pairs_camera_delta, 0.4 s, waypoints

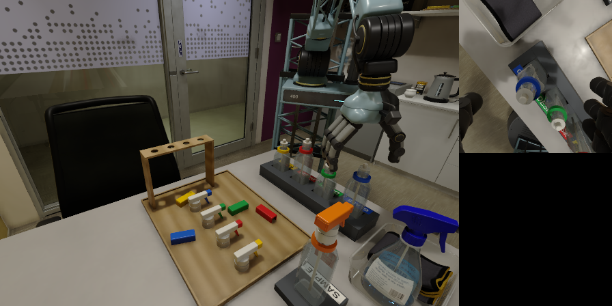R 339 9 605, 10 88 46, -99 6 12, 131, tips 0 -80 176, 30 76 178, 0 74 178, -30 77 178. Base. Camera 508, 2 -88 -47

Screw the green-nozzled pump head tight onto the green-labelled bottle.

position x=-46 y=-2 z=-3 rotation rx=+1.2 ry=-14.7 rz=-6.3 grip=-26 thumb thumb_x=+0 thumb_y=+12 thumb_z=+0 index index_x=+0 index_y=-17 index_z=+0 middle middle_x=+0 middle_y=-17 middle_z=+0 ring ring_x=+0 ring_y=-18 ring_z=+0 | base forward=+0 left=+0 turn_left=+0.0
